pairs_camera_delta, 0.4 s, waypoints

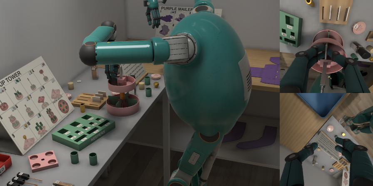R 69 -373 2219, 5 91 42, 42 37 -83, 46, tips 0 -32 145, 12 31 147, -12 31 147. L -122 -75 1938, 9 94 33, 34 -34 88, 4, tips 0 10 145, 12 -10 146, -12 -11 146. Base. Camera 914, -4 -90 -42

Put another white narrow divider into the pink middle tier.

R: position x=+0 y=+0 z=+0 grip=+1 thumb thumb_x=+0 thumb_y=+0 thumb_z=+0 index index_x=+0 index_y=+0 index_z=+0 middle middle_x=+0 middle_y=+0 middle_z=+0 | L: position x=+0 y=-4 z=-2 grip=+9 thumb thumb_x=+0 thumb_y=+4 thumb_z=+0 index index_x=+0 index_y=-4 index_z=+0 middle middle_x=+0 middle_y=-4 middle_z=+0 | base forward=+0 left=+0 turn_left=+0.0
